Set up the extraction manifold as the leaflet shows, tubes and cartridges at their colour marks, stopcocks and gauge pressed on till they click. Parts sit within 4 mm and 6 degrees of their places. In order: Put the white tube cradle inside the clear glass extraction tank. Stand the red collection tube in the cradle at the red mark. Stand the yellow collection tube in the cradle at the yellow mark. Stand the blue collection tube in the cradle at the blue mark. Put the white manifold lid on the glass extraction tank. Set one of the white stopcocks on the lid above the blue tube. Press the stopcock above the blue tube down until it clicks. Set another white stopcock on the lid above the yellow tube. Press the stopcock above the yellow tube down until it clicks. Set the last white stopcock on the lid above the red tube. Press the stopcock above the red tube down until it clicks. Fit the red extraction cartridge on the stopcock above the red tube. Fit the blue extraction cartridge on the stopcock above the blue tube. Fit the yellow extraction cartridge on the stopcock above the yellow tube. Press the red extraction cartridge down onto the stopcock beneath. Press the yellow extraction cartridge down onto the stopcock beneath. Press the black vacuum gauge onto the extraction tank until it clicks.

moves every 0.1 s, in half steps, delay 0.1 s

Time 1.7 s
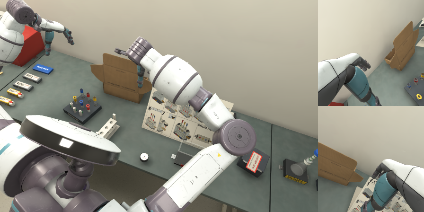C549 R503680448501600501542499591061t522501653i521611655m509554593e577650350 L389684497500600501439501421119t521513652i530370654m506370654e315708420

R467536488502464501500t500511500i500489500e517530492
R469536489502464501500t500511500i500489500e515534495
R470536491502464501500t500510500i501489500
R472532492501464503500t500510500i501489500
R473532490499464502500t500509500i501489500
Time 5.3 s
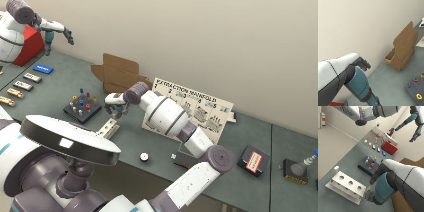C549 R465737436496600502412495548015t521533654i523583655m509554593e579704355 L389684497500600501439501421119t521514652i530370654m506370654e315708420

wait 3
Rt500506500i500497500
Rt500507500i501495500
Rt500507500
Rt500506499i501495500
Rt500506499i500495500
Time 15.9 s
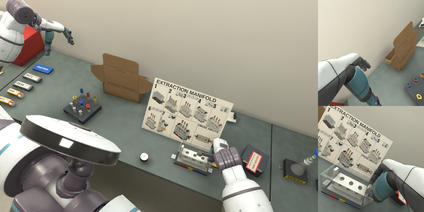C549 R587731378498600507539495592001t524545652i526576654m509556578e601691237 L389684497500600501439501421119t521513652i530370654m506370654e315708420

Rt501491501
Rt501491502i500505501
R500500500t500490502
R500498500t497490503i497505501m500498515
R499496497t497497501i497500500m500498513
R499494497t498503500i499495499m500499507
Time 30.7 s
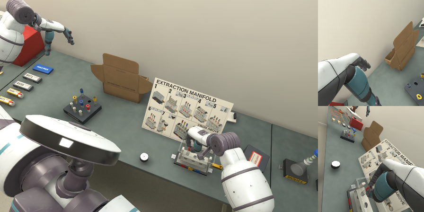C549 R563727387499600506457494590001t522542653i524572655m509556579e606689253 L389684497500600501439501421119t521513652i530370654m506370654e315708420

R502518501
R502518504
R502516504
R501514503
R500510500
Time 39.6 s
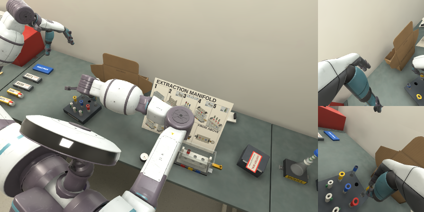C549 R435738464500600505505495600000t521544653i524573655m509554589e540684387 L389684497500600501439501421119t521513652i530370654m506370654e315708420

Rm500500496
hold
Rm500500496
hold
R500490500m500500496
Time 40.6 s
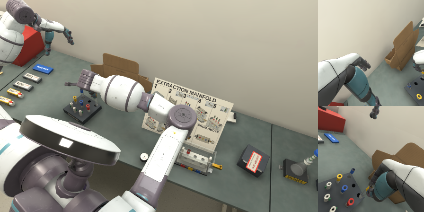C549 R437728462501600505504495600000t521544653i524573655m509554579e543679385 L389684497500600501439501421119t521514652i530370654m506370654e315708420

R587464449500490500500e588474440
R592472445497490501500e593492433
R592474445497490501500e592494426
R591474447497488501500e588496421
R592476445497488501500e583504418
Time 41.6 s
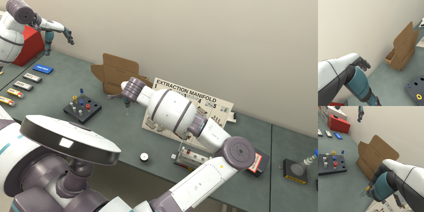C549 R485712435499600506483494598000t521544653i524573655m509556579e588673344 L389684497500600501439501421119t521514652i530370654m506370654e315708420

R595484444497484501500e556514391
R595484444497486501500e547516393
R594484446498486499500e539512394
R594486446498484499500e535516394
R594486446497484501500e529514392
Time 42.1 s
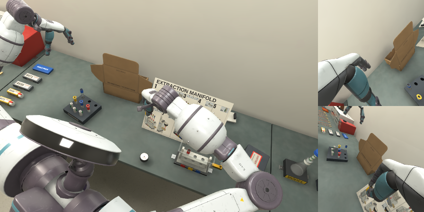C549 R511707420499600505470495595000t521544653i524573655m509556579e602677315 L389684497500600501439501421119t521514652i530370654m506370654e315708420

R595486444497486501500
R595486444500486500500
R595492444497488501500
R596488447497488501500e506512413
R594490446498488499500e502506411
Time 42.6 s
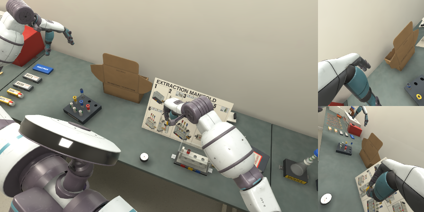C549 R536703405498600505457495590000t521544653i524573655m509556579e608682287 L389684497500600501439501421119t521514652i530370654m506370654e315708420

R595492444498488499500
R595492444497490501500t504519494
R591498447497492501500
R585500452498492499500e493506441
R567512462498494499500e493504448
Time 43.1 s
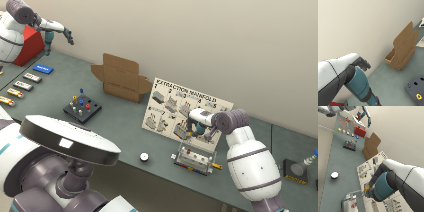C549 R561701390497600504448495585001t521544653i524573655m509556579e608685265 L389684497500600501439501421119t521514652i530370654m506370654e315708420

R541528477
R519538489
R507536497
R500522500
R500510500
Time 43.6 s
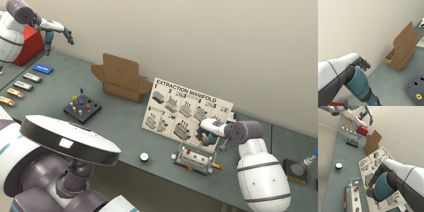C549 R572708384497600504446495584001t522544653i524573655m509556579e606688256 L389684497500600501439501421119t521513652i530370654m506370654e315708420

hold
hold
hold
hold
R500512500
R501524498502500501500
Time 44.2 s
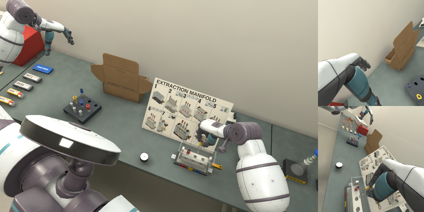C549 R572710384498600504446496584001t522544653i524573655m509556579e606688256 L389684497500600501439501421119t521513652i530370654m506370654e315708420

R501530498
R501530498502500501500
R498532499502500501500
R500530500
R500526500
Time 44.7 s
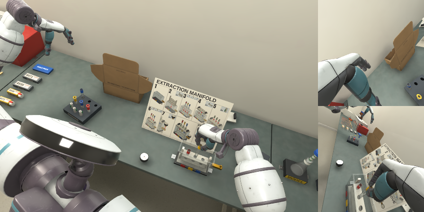C549 R572718384497600505446494584001t522544653i524573655m509556579e606691253 L389684497500600501439501421119t521513652i530370654m506370654e315708420

R500520500
hold
hold
R500500500
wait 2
R498512496504500498500
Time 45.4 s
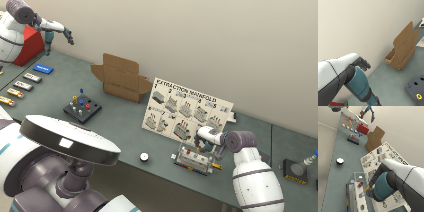C549 R572721384497600505446494584001t522544653i524573655m509556579e606692252 L389684497500600501439501421119t521513652i530370654m506370654e315708420

R496524495505500496500e496498481
R496530495
R498528499501500498500
R500526500
R500522500
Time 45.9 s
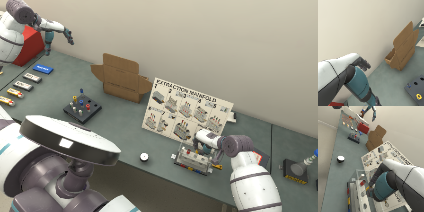C549 R572727383499600507446493584001t522543653i524573655m509556579e605693250 L389684497500600501439501421119t521514652i530370654m506370654e315708420

R500520500
R500520500
R500520500
R500518500
R500510500
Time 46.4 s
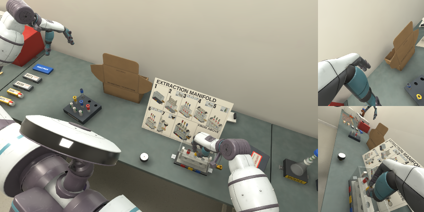C549 R572733383499600507446493584001t522543653i524573655m509556579e605695249 L389684497500600501439501421119t521514652i530370654m506370654e315708420

hold
hold
Rt502514496i502485495
Rt501505499i501495499
Rt500499500i500501500
hold
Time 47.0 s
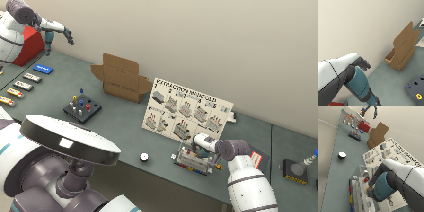C549 R572734383499600507446493584002t522543654i524574655m509556579e605695249 L389684497500600501439501421119t521513652i530370654m506370654e315708420

Ri500501500
Rt500499500
Rt500497500i499503500
Rt500496499i499504499
Rt500496499
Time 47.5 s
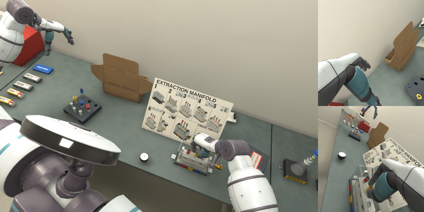C549 R572734384499600507446493584005t521540653i523576655m509556579e605695249 L389684497500600501439501421119t521513652i530370654m506370654e315708420

Rt501496500i500502500
hold
hold
R499482497t502492501i500503500m500498504
R497462501m500499504
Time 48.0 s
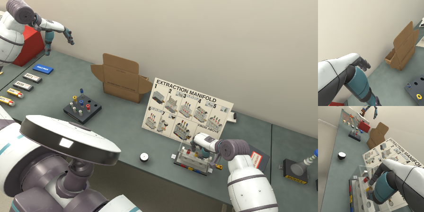C549 R572734384499600507446493584009t521538653i523579655m509556579e605695249 L389684497500600501439501421119t521514652i530370654m506370654e315708420

R484450511t500495500m500499509
R463454524500498500500t499501500m500500508e510484537
R437470538m500500504
R420486551m500500503
R409496556500498500500m499500503
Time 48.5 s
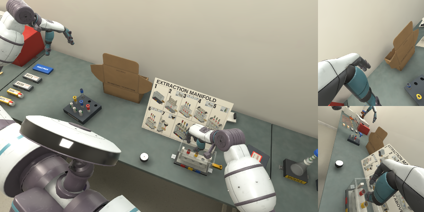C549 R562723389499600507445493583015t522533653i523582655m509554588e607692256 L389684497500600501439501421119t521513652i530370654m506370654e315708420

R409498556t500501500m499499504e510498585
R408500555500498500500m500500503e507494590
R408500555502496501500e502496594
R409502556501496503500m500501501e498500596
R411502554e493498596
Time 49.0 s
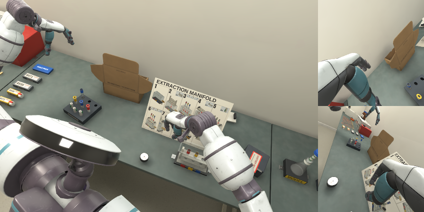C549 R536723404499600507443494582014t522534653i523582655m509554592e609692281 L389684497500600501439501421119t521513652i530370654m506370654e315708420

R411502554500498500500e489498602
R409502556500496500500e485498602
R409502556500496500500e479498603
R409500556502496501500e474496600
R411504554502496501500e471498598
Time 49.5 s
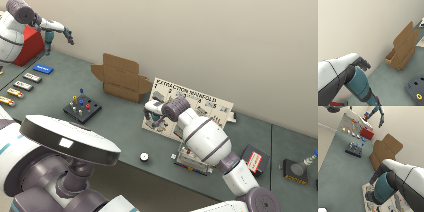C549 R512723419498600505441495580014t522534653i523582655m508554593e604691310 L389684497500600501439500421119t521513652i530370654m506370654e315708420

R411502554502496501500e463494598
R409502553500496500500e460496596
R409500556e453496596
R411502554502496501500e449496591
R411500554502496501500e447496587
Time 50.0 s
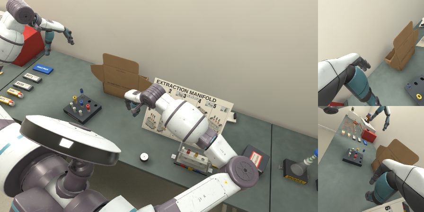C549 R487724434498600505438495578014t522534653i523582655m508554593e593689337 L389684497500600501439500421119t521514652i530370654m506370654e315708420

R411500554e439496587
R409500556500498500500e437496583
R411498557502496501500e432494580
R412500555502496501500e431494574
R411500554502496501500e430494569
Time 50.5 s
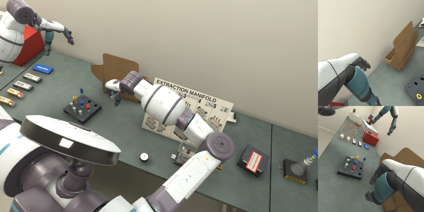C549 R462724449497600504436495576014t522534653i523582655m508554593e576687361 L389684497500600501439500421119t521513652i530370654m506370654e315708420

R411500554e424496567
R409500556502498501500e417496566
R411500557502498501500e420490558
R411500557502498501500e416452553
R412502555502498501500e417426544
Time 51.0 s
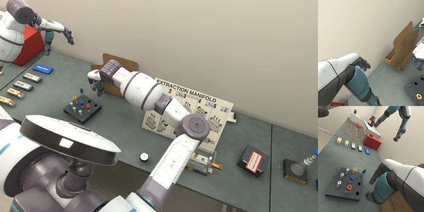C549 R437724464497600503434495575014t522534653i523582655m508554593e554685379 L389684497500600501439500421119t521513652i530370654m506370654e315708420

R420502551502498501500e417446540
R428504546e426484533
R442508539
R456514531
R478520516
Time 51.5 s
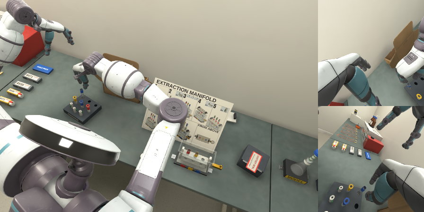C549 R417726476497600503433496574014t522534653i523582655m508555593e532675390 L389684497500600501439501421119t521513652i530370654m506370654e315708420

R494522506
R503514499502498501500
hold
hold
hold
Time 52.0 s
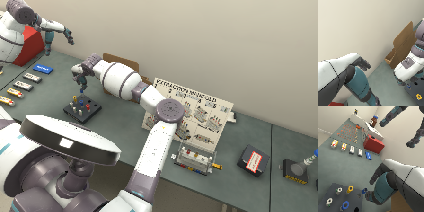C549 R415729477496600504432495573014t522534653i523582655m508555593e529679391 L389684497500600501439501421119t521513652i530370654m506370654e315708420

hold
hold
R496512502
R492526502
R490532501e493508503
R494532501501502498500
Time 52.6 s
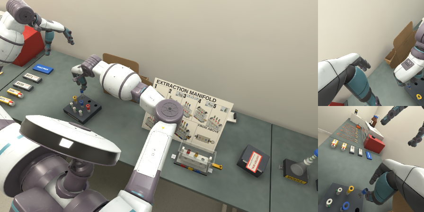C549 R414732477496600504432495573014t522534653i523582655m508555593e528680391 L389684497500600501439501421119t521514652i530370654m506370654e315708420

R497524501
R498518499500500500500
hold
hold
R500500500
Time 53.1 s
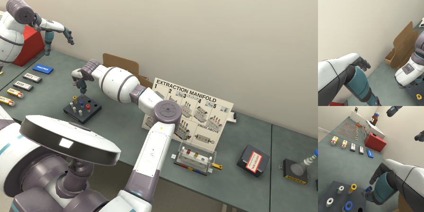C549 R413738477497600504432495574014t522534653i523582655m508555593e528682392 L389684497500600501439501421119t521514652i530370654m506370654e315708420

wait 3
Rt500504500i500495500
Rt499505500i500494500
Rt499505500i500494500
Rt500505500i501493500
Rt500505500i501494500
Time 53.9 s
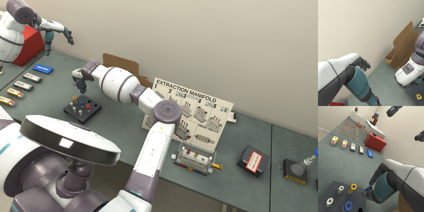C549 R413738477497600504432495574007t521538653i523577655m508555593e528682392 L389684497500600501439501421119t521513652i530370654m506370654e315708420

Rt500505500i501493500
Rt500503499i500495499
Rt502510497i502489496m500500497
Rt502517494i503483493m500499496
Rt502520493i503482493
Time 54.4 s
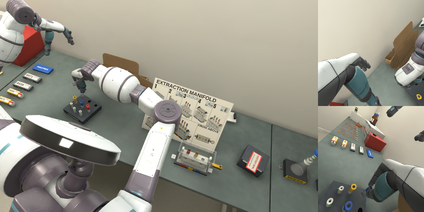C549 R413738477497600504432495574002t521541654i524572655m508555592e528682392 L389684497500600501439501421119t521514652i530370654m506370654e315708420

Rt503520493i503481493m500500496
Rm500500496
Rm500500496
Rm500500496
hold
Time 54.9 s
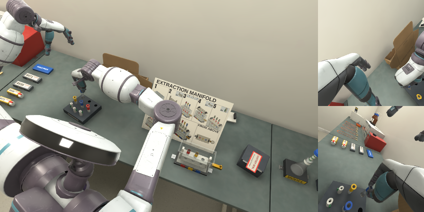C549 R413738477497600504432495574000t520542653i524572655m508554586e528682392 L389684497500600501439501421119t521513652i530370654m506370654e315708420

Rm500500496
hold
R500488500m500500497
R500470500t504519494m500501497
R510452495
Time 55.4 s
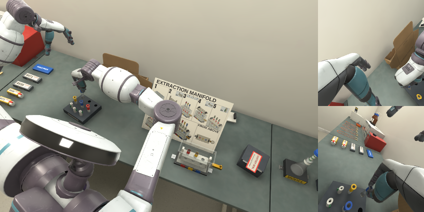C549 R413737477497600504432495574000t520542653i524572655m509554581e528682392 L389684497500600501439501421119t521514652i530370654m506370654e315708420

R527442484
R550446470500502500500e554466475
R575456458e575470465
R589468450499504502500e589478455
R594474446497504501500e590482448
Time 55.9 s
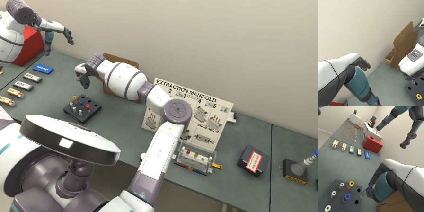C549 R423724471497600505433494574001t521542653i524572655m509555579e539674387 L389684497500600501439501421119t521514652i530370654m506370654e315708420

R592478445498504499500e588488445
R591480447498504499500e585492441
R592482445497504501500e584490435
R594482446497504501500e578490434
R594484446497504501500e576496430
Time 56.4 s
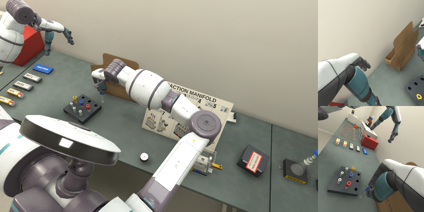C549 R448717457497600505436494577001t521542653i524572655m509555579e563671371 L389684497500600501439501421119t521513652i530370654m506370654e315708420

R594484446498506499500e575496424
R595484444498506499500e569498423
R595484444496506500500e567498417
R594484446497506501500e561498416
R594488446498506499500e559502412
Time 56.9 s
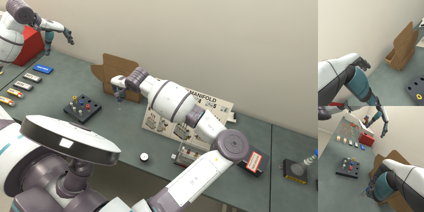C549 R474713442497600505440494580001t521542653i524572655m509555579e583670350 L389683497500600501439501421119t521514652i530370654m506370654e315708420

R594488446498504499500e553500410
R594486446497504501500
R595486444497506501500
R595488444498506499500e541508403
R594490446498506499500e534502403
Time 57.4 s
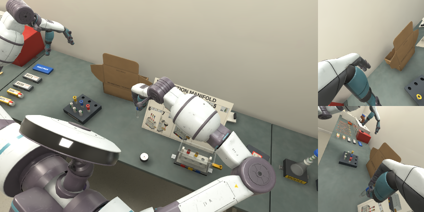C549 R499709428497600505445494583001t521542653i524572655m509555579e598671325 L389684497500600501439501421119t521514652i530370654m506370654e315708420

R594488446498506499500e530504401
R594488446498506499500e526508400
R595492444497506501500e520518406
R594488446497506501500e516512405
R592494445e512514408
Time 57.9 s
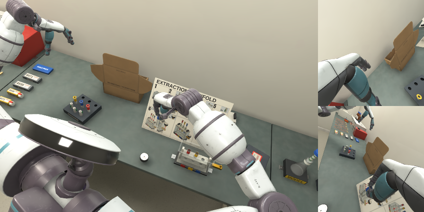C549 R525705413497600506449494586001t521542653i524572655m509555579e606674298 L389683497500600501439501421119t521514652i530370654m506370654e315708420

R594488446498504499500e506510409
R595492444498506499500e502514411
R594490446500506500500e498506411
R592494445498504499500
R594494446498504499500
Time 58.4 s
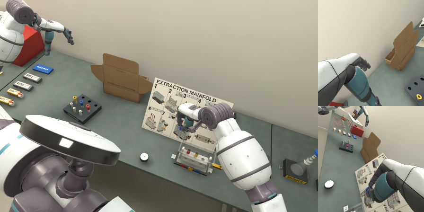C549 R551703398497600505453494588001t521542653i524572655m509555579e608677272 L389684497500600501439501421119t521514652i530370654m506370654e315708420

R593496448498504499500
R590498448498504499500t505519494m500501500e489510431
R583500451e488506440
R565510461e490506456
R541528477500502500500
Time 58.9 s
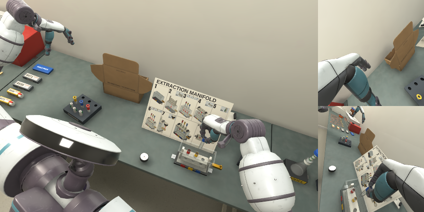C549 R576702384497600505456494590001t522542653i524572655m509556579e606681252 L389684497500600501439501421119t521513652i530370654m506370654e315708420

R518536490
R507534497498500499500
R500522500
hold
R500502500
